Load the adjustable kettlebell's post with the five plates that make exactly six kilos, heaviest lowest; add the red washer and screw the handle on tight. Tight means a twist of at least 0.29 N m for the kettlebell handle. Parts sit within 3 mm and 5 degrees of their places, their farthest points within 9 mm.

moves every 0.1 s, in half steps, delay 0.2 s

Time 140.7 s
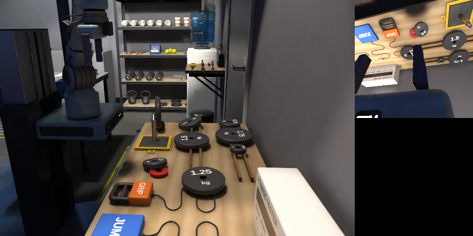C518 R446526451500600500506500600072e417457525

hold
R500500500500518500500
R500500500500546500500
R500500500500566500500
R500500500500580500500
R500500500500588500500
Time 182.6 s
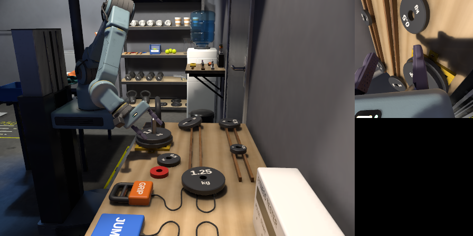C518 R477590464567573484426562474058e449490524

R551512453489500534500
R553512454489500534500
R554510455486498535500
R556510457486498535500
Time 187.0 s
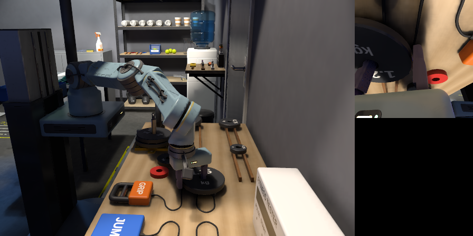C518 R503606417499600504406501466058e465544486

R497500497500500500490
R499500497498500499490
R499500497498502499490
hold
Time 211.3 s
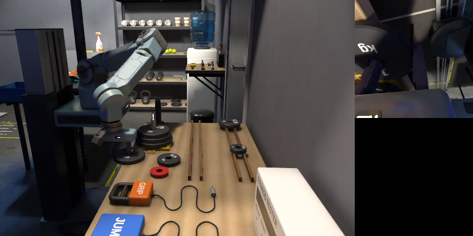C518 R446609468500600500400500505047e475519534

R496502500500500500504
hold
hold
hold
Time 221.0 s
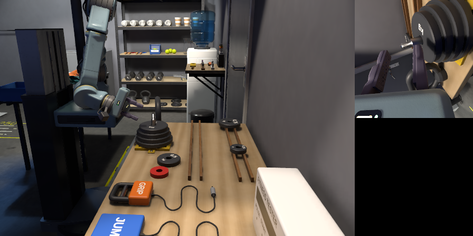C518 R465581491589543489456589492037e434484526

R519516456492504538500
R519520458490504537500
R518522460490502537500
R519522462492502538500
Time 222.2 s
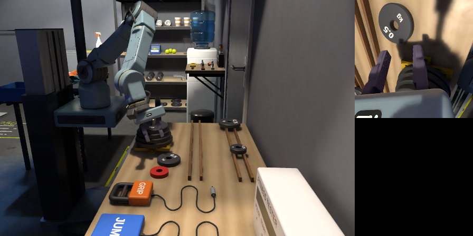C518 R478593465529590469405525484037e468496544

R513516479493502523500
R506510490
R503504497499500504500
hold
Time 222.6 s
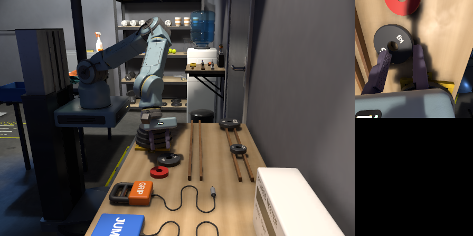C518 R482598458508593463401502486037e479510548

hold
R501516503502500501500
R501532503
R501534503
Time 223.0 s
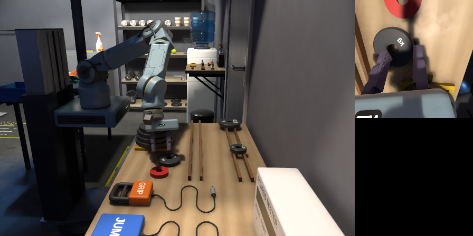C518 R483598457506592462401501486037e480512548

R499522502
R499516502
R499512502
R499508504504500500500
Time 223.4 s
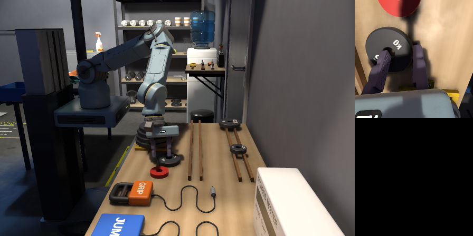C518 R483604458506593463401500486037e481515547

R500506506510500502500
R500508504520500504500
R500510504528500505500
R499512502531500504500
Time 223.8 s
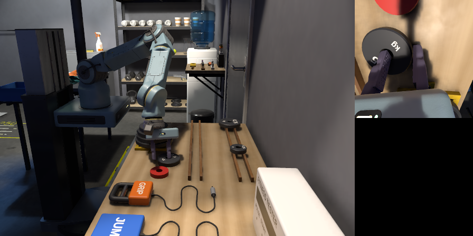C518 R483606458505594466401501486037e481516546

R500512500533500504500
R501514498530500505500
R500514496526500504500
R500508496516500502500
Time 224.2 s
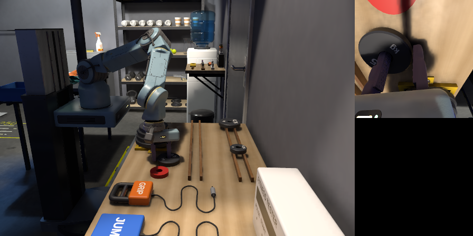C518 R483607459503599488401501486037e478520538

hold
R501504498500500500463
hold
hold
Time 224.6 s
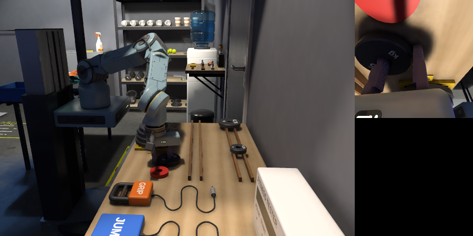C518 R483609459500600501401500486037e475524532

hold
hold
hold
hold
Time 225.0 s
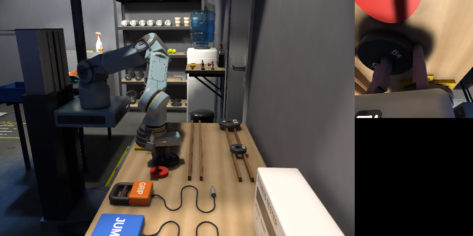C518 R483609458500600501401500486032e475524532

hold
R496484499500502500500
R489466500500504500500
R471454502498506499500
R447456505499508497500
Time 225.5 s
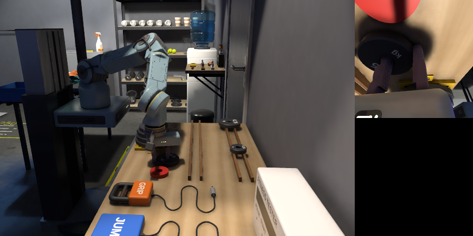C518 R482608458500600501401500486031e475523532

R419472513501512498500
R403488528501516498500
R403504544500516500500
R414514554500514500500
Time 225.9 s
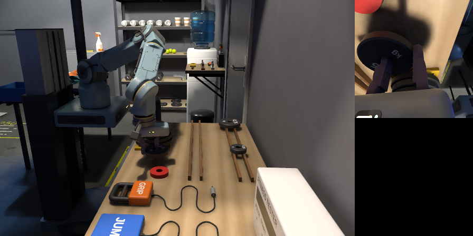C518 R471601460500600501400500493031e472515533

R438524549500512500500
R459526538500508500500
R480526522501504498500
R494522509501502498500
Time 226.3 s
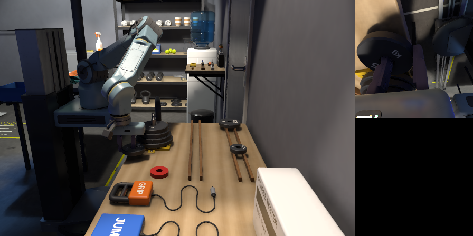C518 R453604469500600500400500504031e470508535

R500512500
hold
hold
R498500499500500500510
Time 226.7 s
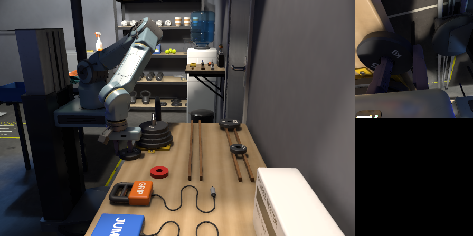C518 R450609472500600501400500506031e471510535

R496500500500500500505
hold
hold
hold
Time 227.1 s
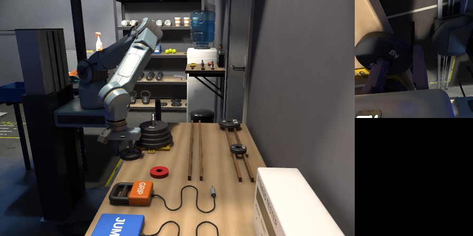C518 R449609472500600501400500506041e471510534

hold
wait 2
R497482501
R497466501500500496500
R497472501498500484500
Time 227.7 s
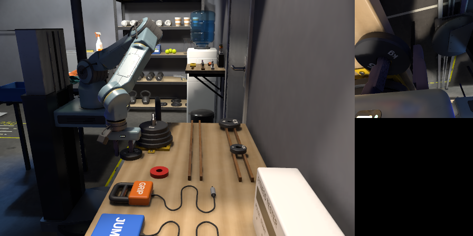C518 R450609472500600501400500506037e471510534

R497488501500500474500
R498498499497500469500
R498502499497500464497
R497504501497500464500
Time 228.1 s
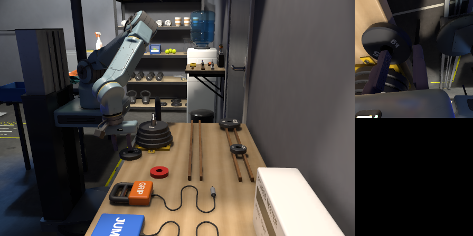C518 R449604473511599500401511506036e465503533

R498504499497500464500
R500504500498500463500
R498506499499500463500
R498506499498500463500
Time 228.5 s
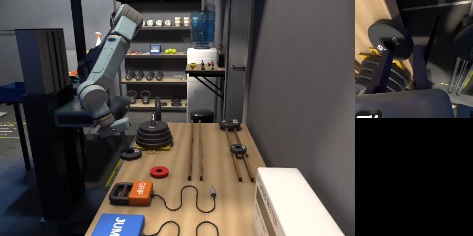C518 R449605473537593498407537505033e452498525

R500506500497500464500
R499506502497500464500
R500508500497500464500
R498506499497500464500
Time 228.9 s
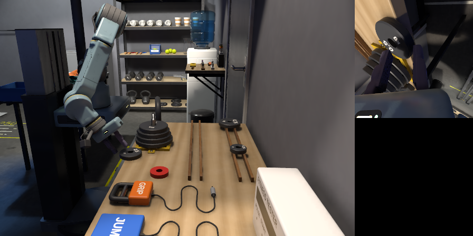C518 R449606472560580497421561505033e440498516

R500506500498500463500
R498508499499500463500
R498508499499500465500
R499506502497500464500
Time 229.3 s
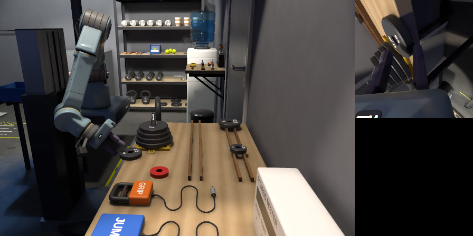C518 R449607473580560496440580503033e427504507

R500506500498500463500
R500508500497498464500
R500508500497500464500
R498506499497500464500
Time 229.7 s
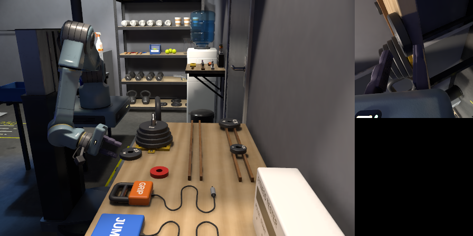C518 R448608472593536495464593502033e414513499

R497506501499500465500
R499506502499500470500
R500504500498500478500
R500502500498500488500
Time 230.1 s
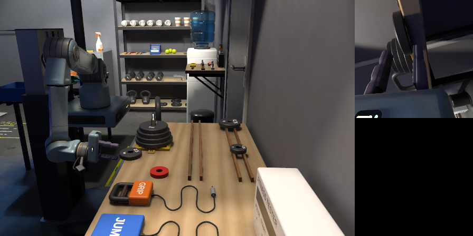C518 R448610473599510495490599501033e401525493

hold
hold
R516500498
R531500497500500500487
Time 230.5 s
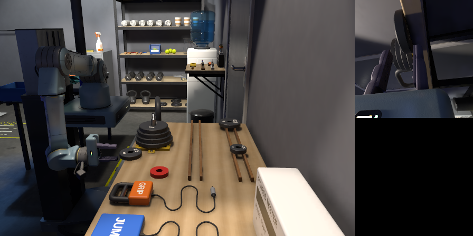C518 R448610473600500494500600500033e396530491

R535496499
R527490498e516490502
Re504492501
R504498500
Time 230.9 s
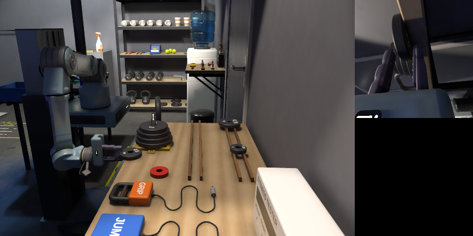C518 R453610472600500495500600500024e400530492

hold
R500500500500500500479
hold
hold
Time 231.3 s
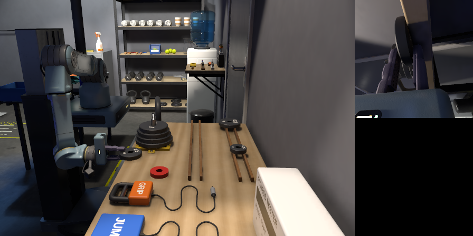C518 R455609472600500494500600500020e401529492

hold
hold
hold
hold
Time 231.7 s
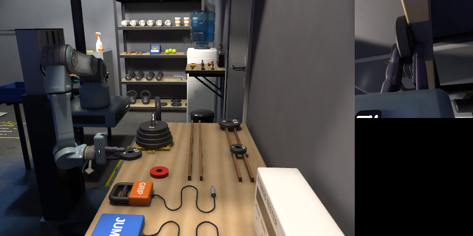C518 R455609472600499494501600500016e401529492

hold
R500478500
R501450503
R503414510
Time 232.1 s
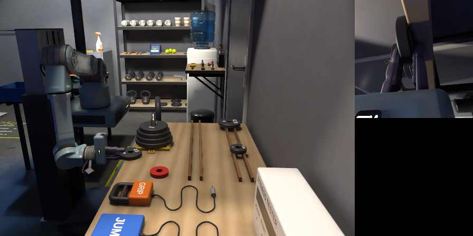C518 R455609472600500494500600500016e401529492

R506398517
R513390527501500498500
R519398538
R532410549
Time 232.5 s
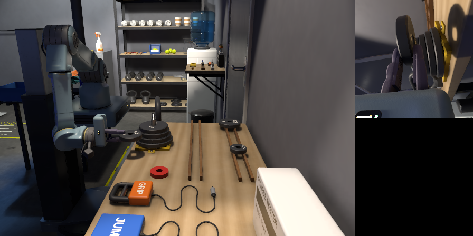C518 R456590475600501494499600500016e402513497

R541430559
R552460565
R557486568
R555506558
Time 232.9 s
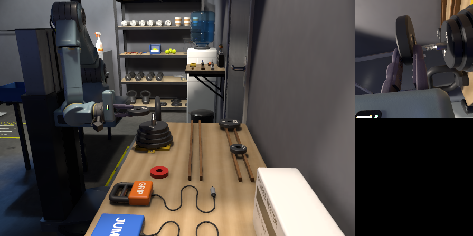C518 R463573486600501494499600500016e407495508

R543516545e522516494
R523514524
hold
hold
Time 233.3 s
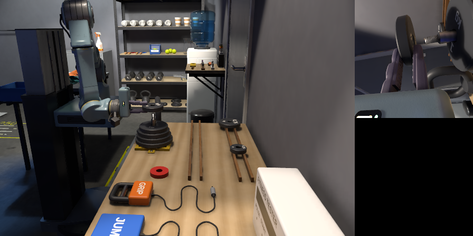C518 R474575498600500494500600500016e414493510

hold
hold
R498510499499500497500
R496524499
R496530499
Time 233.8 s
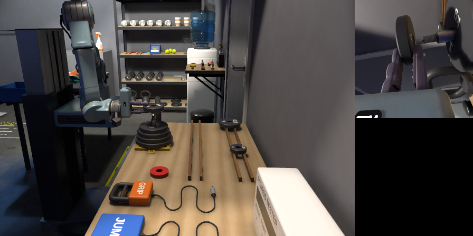C518 R474575498600500494500600500016e415494510

R499528502500500500500
R499528502499500502500
R500528500500500504500
R500520500501500509500
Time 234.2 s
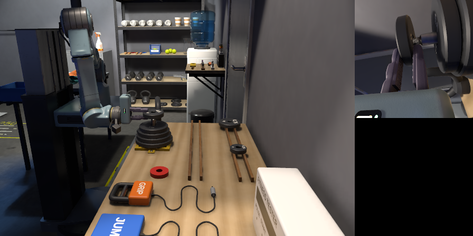C518 R473582498600501494499600500016e415500506

R500510500500500511500
hold
hold
hold
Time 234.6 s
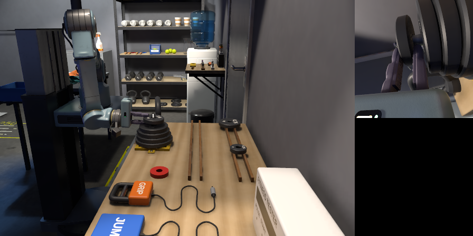C518 R473586498600508494492600500016e417501505

hold
R500500500502500501510
hold
hold
hold
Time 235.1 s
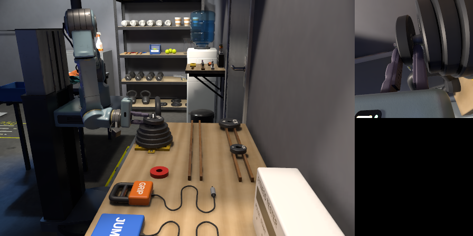C518 R473586498600508494492600501020e418500506

hold
hold
R480500503
R463500502497500501500
R461488500495496507500
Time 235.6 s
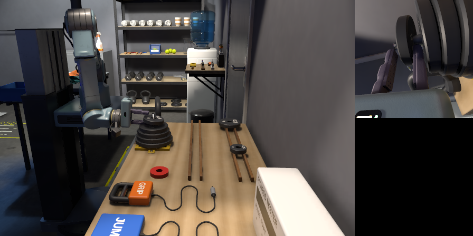C518 R473586498600508494492600501026e418500506

R476474495492490514500
R490466483487484521500
R502468468484480524500
R510478459483480526500
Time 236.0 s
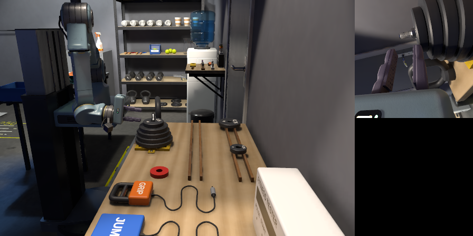C518 R466583497599515499485599495026e414496508

R510490452485480526540
R512500449485480528540
R510506448483480528540
R509510450483482526531
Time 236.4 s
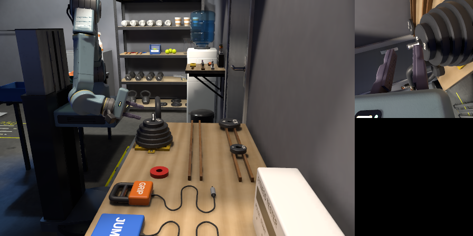C518 R468579488593535511468593480031e420487516

R512514449483482526500
R513514451483480528500
R511516451483480528500
R511518451485480526500
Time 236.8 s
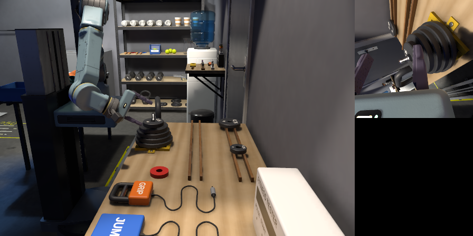C518 R471581477582554518455581462068e427488517

R513518451485480526500
R512520453483482528500
R510520452483482528500
R512520453483480526500
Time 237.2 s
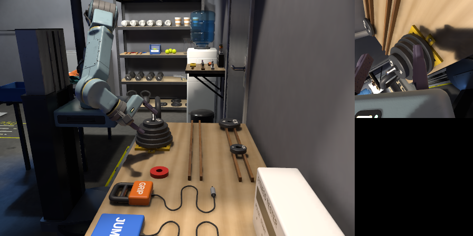C518 R473585466566572522447565446068e434494516

R512520453483480526500
R512520453483480526500
R514520454483480528500
R512522453483482528500
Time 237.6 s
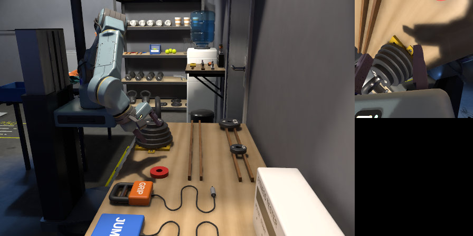C518 R476590456547586520445546430068e442502515

R514520454483480528500
R512520453483480526500
R514520454483482526500
R514522454483482526500
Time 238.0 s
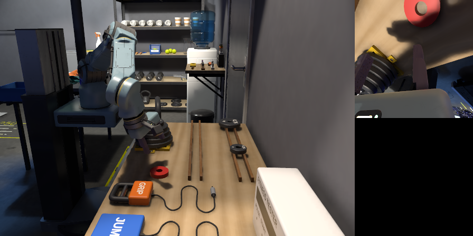C518 R479594445526596514450526417068e449513512

R516522455483480526500
R513518462487484523500
R509512471490488515500
R505506483494494509500
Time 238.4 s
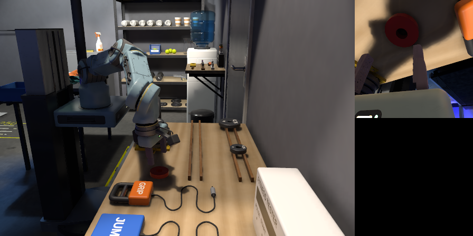C518 R482599436506600504459506409068e453528509

R500502494499498504500
hold
hold
R502520501498500499500
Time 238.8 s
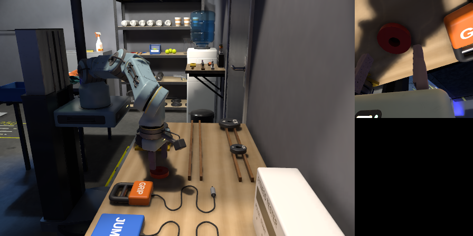C518 R483600433500600501463501407068e453536507

R502540501
R502542501498500499500
R502534501498500499491
R502518505
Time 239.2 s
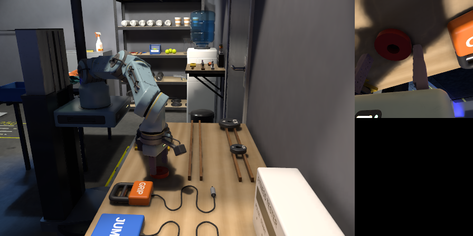C518 R483605433500600500463500407068e454538507

R503506508
hold
hold
hold
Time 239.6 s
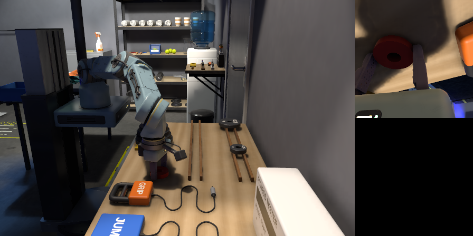C518 R484609434500600499463500407059e455538508

R500500500500500500460
R500500500500500500460
R500500500500500500460
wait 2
R500500500500500500490
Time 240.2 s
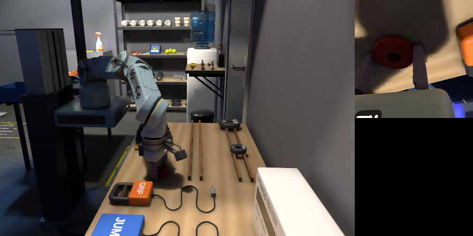C518 R484609434500600499463500407058e455538508

R500500500500500500490
R500500500500500500490
hold
hold
